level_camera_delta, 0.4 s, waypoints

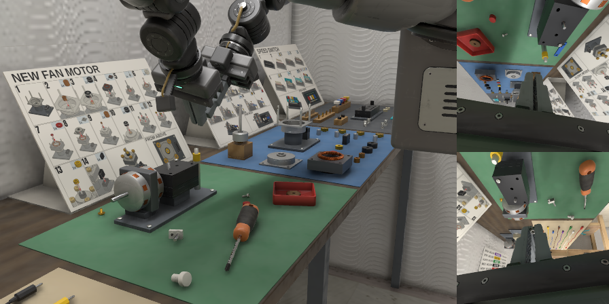R -44 152 864, -42 78 -47, 87 20 -44, 8. L -57 164 845, 14 77 62, -87 -20 45, 3. Base. Camera 345, 0 26 96, 100 1 0

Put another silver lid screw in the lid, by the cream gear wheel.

R500500500500500500492 L500498497500501500511 B500500500
